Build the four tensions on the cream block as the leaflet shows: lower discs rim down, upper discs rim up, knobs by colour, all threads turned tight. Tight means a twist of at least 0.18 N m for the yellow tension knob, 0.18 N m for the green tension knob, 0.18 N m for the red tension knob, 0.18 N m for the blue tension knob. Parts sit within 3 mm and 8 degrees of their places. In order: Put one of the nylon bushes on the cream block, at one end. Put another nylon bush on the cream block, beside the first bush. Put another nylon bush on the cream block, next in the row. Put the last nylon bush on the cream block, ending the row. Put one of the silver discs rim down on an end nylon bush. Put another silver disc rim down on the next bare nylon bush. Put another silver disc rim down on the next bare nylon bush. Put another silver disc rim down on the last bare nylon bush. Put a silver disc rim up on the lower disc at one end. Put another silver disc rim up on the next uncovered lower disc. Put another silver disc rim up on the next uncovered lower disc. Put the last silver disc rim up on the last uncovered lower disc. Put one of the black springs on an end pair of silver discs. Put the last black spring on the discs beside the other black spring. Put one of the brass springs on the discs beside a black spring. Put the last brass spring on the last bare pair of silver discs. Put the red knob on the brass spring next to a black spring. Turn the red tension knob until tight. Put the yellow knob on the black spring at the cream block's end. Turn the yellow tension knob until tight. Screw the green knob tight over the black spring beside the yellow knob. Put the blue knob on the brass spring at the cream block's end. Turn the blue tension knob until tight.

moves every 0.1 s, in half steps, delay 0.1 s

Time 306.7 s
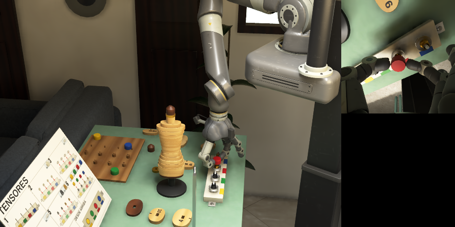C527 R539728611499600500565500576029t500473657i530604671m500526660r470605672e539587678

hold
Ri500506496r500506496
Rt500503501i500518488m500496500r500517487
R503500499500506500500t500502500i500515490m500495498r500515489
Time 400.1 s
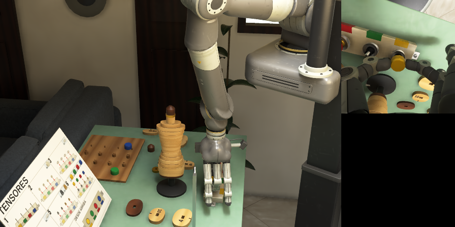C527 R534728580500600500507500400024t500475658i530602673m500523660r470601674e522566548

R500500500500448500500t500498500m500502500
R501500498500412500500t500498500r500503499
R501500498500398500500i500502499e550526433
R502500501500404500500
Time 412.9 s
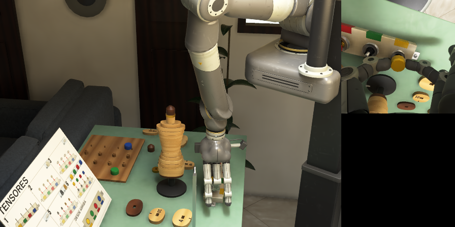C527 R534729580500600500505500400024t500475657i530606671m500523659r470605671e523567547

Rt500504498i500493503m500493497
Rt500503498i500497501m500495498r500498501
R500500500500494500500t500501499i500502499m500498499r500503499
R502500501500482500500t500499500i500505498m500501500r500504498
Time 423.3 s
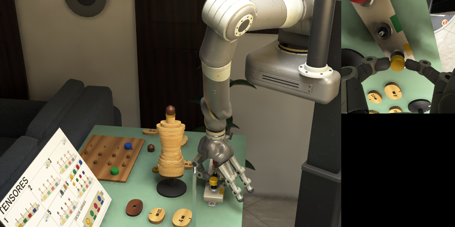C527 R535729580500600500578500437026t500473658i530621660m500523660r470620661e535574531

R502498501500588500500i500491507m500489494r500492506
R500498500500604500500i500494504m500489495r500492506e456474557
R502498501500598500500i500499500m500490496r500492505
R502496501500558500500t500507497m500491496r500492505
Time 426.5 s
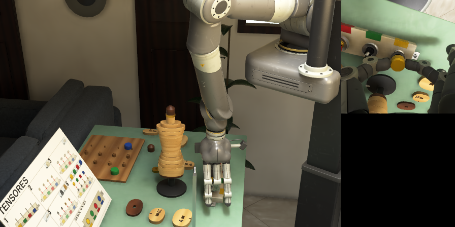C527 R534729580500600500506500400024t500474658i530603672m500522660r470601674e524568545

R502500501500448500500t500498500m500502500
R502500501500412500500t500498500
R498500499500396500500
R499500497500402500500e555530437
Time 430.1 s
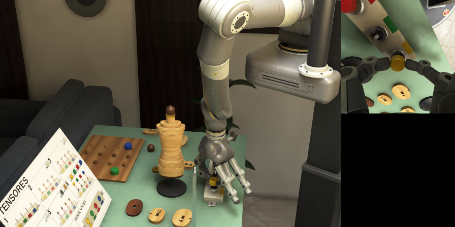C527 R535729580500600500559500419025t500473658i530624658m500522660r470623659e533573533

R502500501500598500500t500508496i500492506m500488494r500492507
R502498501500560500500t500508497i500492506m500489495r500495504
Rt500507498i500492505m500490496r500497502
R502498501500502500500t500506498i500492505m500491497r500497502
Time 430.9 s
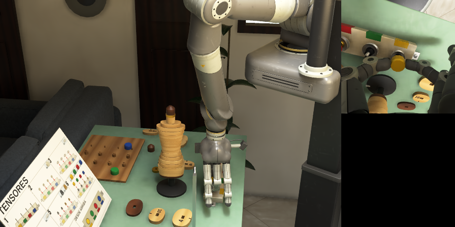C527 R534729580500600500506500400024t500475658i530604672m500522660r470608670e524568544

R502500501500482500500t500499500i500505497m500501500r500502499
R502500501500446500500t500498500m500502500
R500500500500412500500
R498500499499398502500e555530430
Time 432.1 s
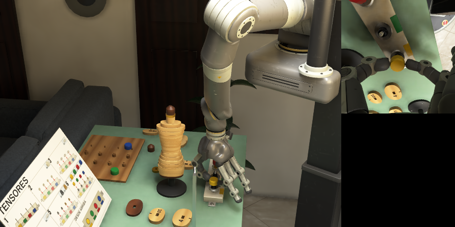C527 R535729580500600500578500437028t500473658i530615664m500524660r470613666e536574530

R502500501500588500500t500509496i500493505m500486493r500500499e460476545
R502500501500602500500i500492506r500495504
R500498500500598500500i500492506m500488495r500494504
R502498501500560500500t500507497i500492505m500489495r500496503
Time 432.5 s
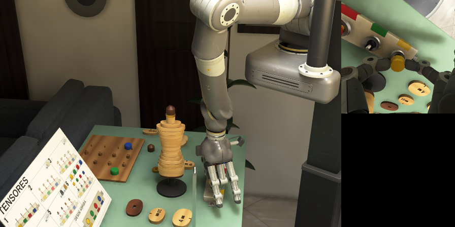C527 R534729580500600500523500403024t500474657i530614665m500521659r470613667e528570539

Ri500492505m500490496r500497502
R502498501500502500500t500506498i500492505m500491496r500495503
Rt500505498i500492505m500492497r500497502
R502498501498498499500t500503499i500495503m500494498
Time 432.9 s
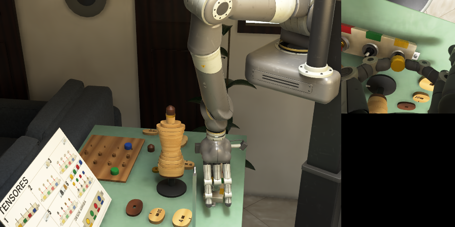C527 R534729580500600501505501400024t500475657i530605671m500522659r470608670e525568544

R502498501498492499500t500501499i500501499m500498499r500502499
R500500500500482500500t500499500i500505497m500500499r500502499
R500500500500448500500t500498500m500502500
R500500500500412500500
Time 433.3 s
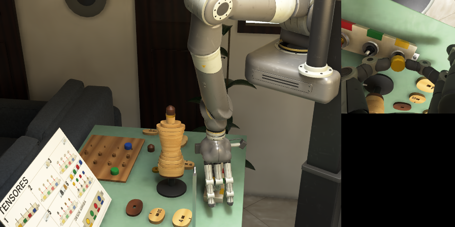C527 R534729580500600500517500402026t500473658i530605671m500523660r470609669e525568543

R500500500499396502500m500501500e559530425
R500498500499402502500
R500498500502440501500
hold
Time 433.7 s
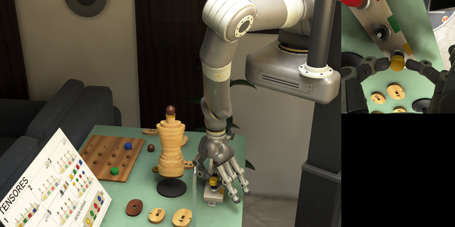C527 R535729580500600500578500438029t500472658i530607670m500524660r470610669e535574531

R500502500t500500499
hold
hold
hold
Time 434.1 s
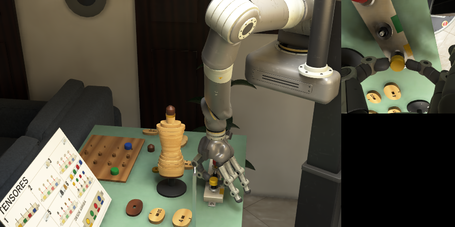C527 R535729580500600500580500440029t500472657i530607670m500524660r470610669e537575529

R500500500500506500500t500502500i500518487m500498499r500515488
R500500500500518500500t500506499i500513491m500492497r500512490
R500498500500552500500t500510497i500504497m500485493r500507494
R500498500500586500500t500511496i500494504m500483492r500496503
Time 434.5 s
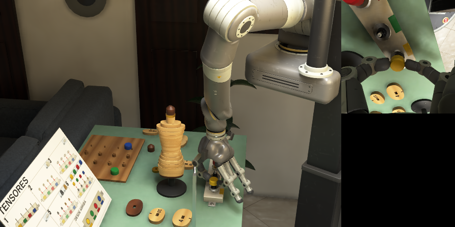C527 R535729580500600500572500431025t500473657i530619662m500522659r470620662e536574530

R500500500500602500500i500492506m500486493r500492506e451474559
R500498500498598499500i500492505m500486494r500492506
R502498501498560499500t500508497i500492505m500488495r500492505
R502498501500520500500t500507497i500492505m500489495r500492505
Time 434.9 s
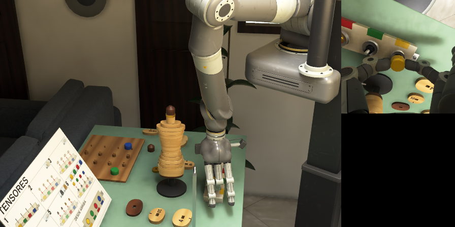C527 R534729580500600500509500400023t500475657i530610668m500521659r470612667e526569542

Rt500506498i500492505m500491496r500492505
Rt500505498i500492505m500492497r500492505
Rt500503499i500495503m500495498r500495503
R502500501500492500500t500501499i500502499m500498499r500501499
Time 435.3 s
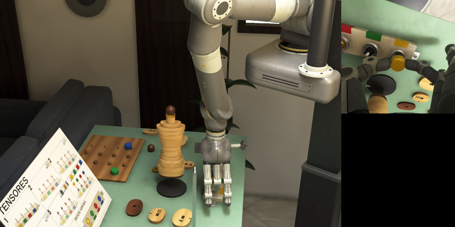C527 R534729580500600500505500400024t500475657i530601674m500522660r470603673e525568544

R500500500500482500500t500499500i500505497m500500499r500505497
R500500500500448500500t500498500m500501500
R500500500500412500500t500498500i500503498m500502500
R501500498500396500500m500501500e557532431
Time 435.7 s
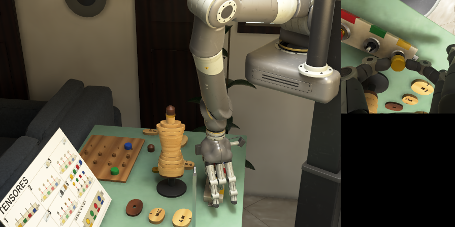C527 R534729580500600500534500406027t500473658i530604672m500524660r470607670e527569541

R500500500499402502500
R500500500499440502500
hold
hold
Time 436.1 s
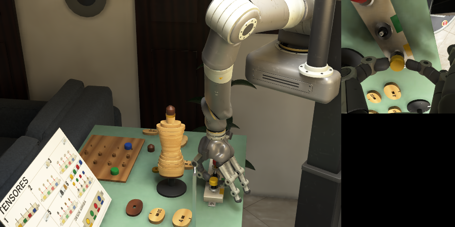C527 R535729580500600500580500440029t500472658i530605671m500524660r470607670e537575529

hold
R500500500500506500500t500504500i500520486m500498500r500518487
R500500500500518500500t500504499i500518487m500496498r500516488
R500500500500552500500t500508498i500510493m500490496r500508494
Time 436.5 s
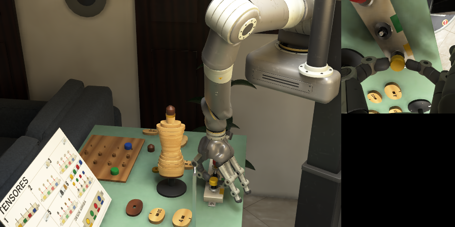C527 R534729580500600500578500437028t500473658i530614666m500524660r470615665e537575529

R502500501500588500500t500510496i500494504m500485493r500494504
R502498501500604500500i500492506e450470563
R502498501500598500500t500510496i500492506r500492506
R502498501500560500500t500509496i500492505m500488494r500492505
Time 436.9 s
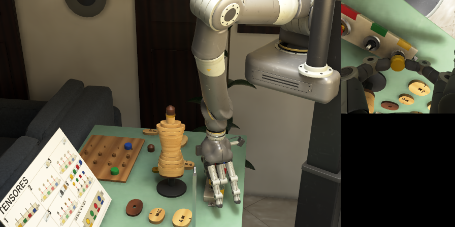C527 R534729580499600500523500403024t500474657i530614665m500522659r470614665e528570539

Rt500507497i500492505m500489496r500492505
Ri500492505m500490496r500492505
Rt500506498i500492505m500491497r500492505
Rt500504498i500495503m500494497r500495503
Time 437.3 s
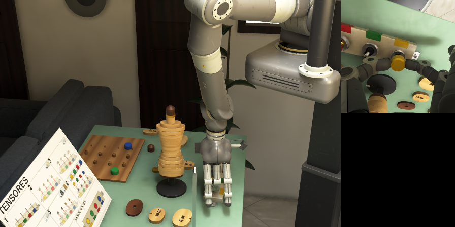C527 R534729580499600500506500400024t500475658i530605671m500522660r470605671e525568544

R502500501498494499500t500501499i500501499m500498499r500501499
R502500501500482500500t500499500i500505497m500501500r500505497e509506486
R502500501500446500500t500498500m500502500
R501500498500412500500t500498500e544524442
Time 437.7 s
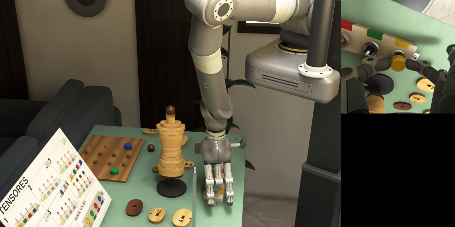C527 R535729580500600500517500402026t500474658i530605671m500524660r470605671e525569543

R499500497500396500500
R500500500502402501500
R500500500499440502500
hold
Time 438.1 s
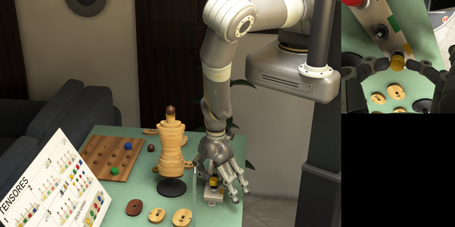C527 R535729580500600500578500437029t500472658i530607670m500525660r470607670e535574530

hold
R500500500502502501500
hold
R500498500500500500500
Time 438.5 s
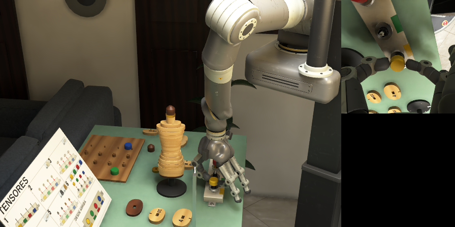C527 R535729580500600500580500440029t500472658i530607670m500525660r470607670e537575529

hold
hold
R500500500500506500500t500504500i500518487m500497500r500518487
R500500500500518500500t500504499i500517488m500496499r500516488e496500505
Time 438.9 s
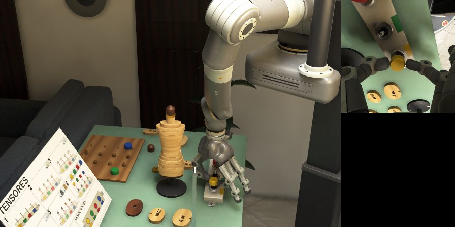C527 R535729580500600500580500439029t500472658i530607670m500525660r470607670e537575529

R500500500500552500500t500508497i500508494m500490496r500508495
R500500500500588500500t500509496i500496503m500488494r500494504
R499500502500604500500i500492506
R502500501500598500500i500492506m500489495r500491507
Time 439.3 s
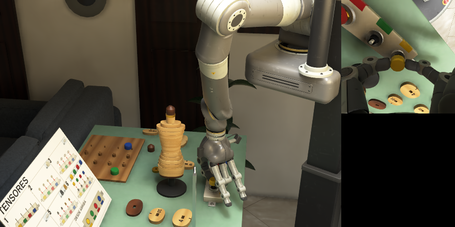C527 R534729580500600500541500409024t500474657i530617663m500522659r470617664e531572535

R502500501500558500500t500507497i500492506r500497502
R502498501498518499500i500492505m500490496r500499500
Rt500506498i500492505m500491497
Rt500505498i500493504m500492497r500501499
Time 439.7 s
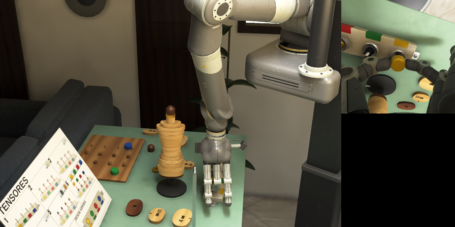C527 R534729580499600500505500400024t500475657i530608670m500522659r470606672e525569543

Rt500504499m500494498r500503498
R500500500500494500500t500501499i500501499m500498499r500503498
R500500500500482500500t500499500i500504498m500501500r500503498
R502500501502448501500t500498500m500502500e529514460
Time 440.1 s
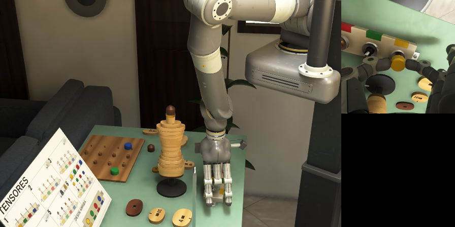C527 R534729580500600500509500400025t500474658i530604672m500523660r470603673e525568544

R500500500502412501500r500503498
R501500498500396500500e556532433
R500500500500402500500i500501499r500505497
R500500500500440500500
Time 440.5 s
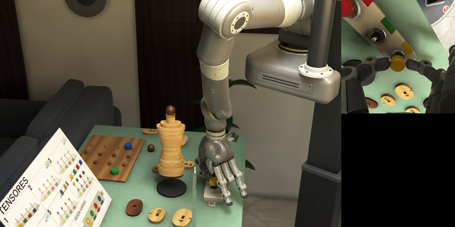C527 R535729580500600500569500427029t500472658i530608670m500525660r470602674e533573533

hold
hold
R500500500499506502500i500516487m500497500r500516487
R500500500499518502500t500503499i500514489m500496498r500517487
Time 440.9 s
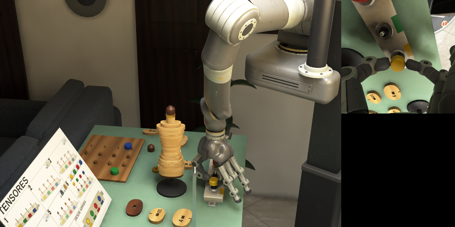C527 R534729580500600500580500440029t500472658i530609669m500525660r470607671e537575529

R500500500500554500500t500507497i500507495m500490495r500512491
R500500500500588500500t500511495i500494505m500485492r500502498e458474546
R499498502500602500500i500492506m500486494r500494504
R500498500500598500500t500509496i500492506r500492506
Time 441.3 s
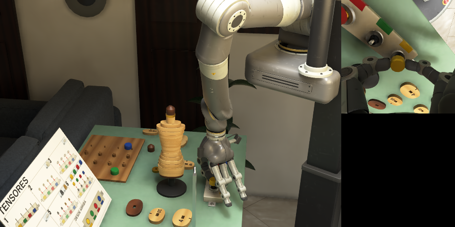C527 R534729580499600500542500409024t500474657i530617663m500522659r470618663e532572534

R500498500501560498500t500508497i500492505m500487495r500492506
R500498500501520498500i500492505m500489495r500492505
R500498500t500507498i500492505m500490496r500492505
Rt500506498i500492505m500491497r500494504
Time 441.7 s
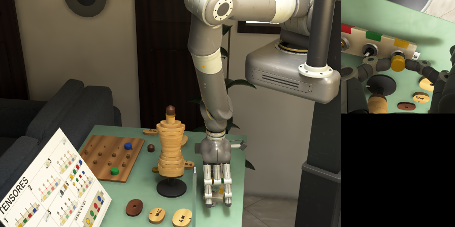C527 R534729580500600501505501400024t500475657i530607670m500522659r470608670e525569543

R500498500498498499500t500504499i500495503m500494498r500496502
R500498500498494499500t500501499i500501499m500498499r500501500
R500500500500482500500t500499500i500505497m500500499r500503498
R500500500500446500500t500498499m500502499e530516458
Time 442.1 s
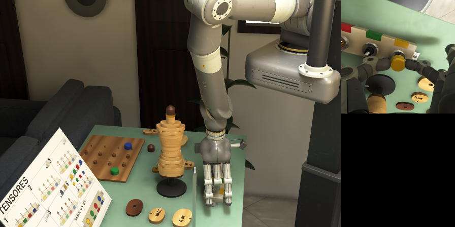C527 R534729580500600500509500400025t500474658i530603672m500523660r470605672e525568544

R500500500500412500500
R502500501502398501500
R502500501501402503500
R500500500499440502500
